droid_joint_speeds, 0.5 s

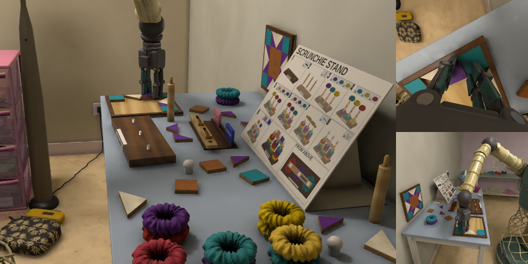R joints 118 -8 35 81 -38 -47 23, 779 153 35, 0 0 -100, 50 -87 0, 34. Torso joints 607. Base. Camera 110 -1238 474, 49 79 -36, 85 -52 3

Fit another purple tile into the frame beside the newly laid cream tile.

[0.00, 0.00, 0.00, 0.00, 0.00, 0.00, 0.00, 0.56, 0.000, 0.000, 0.000, 0.000]
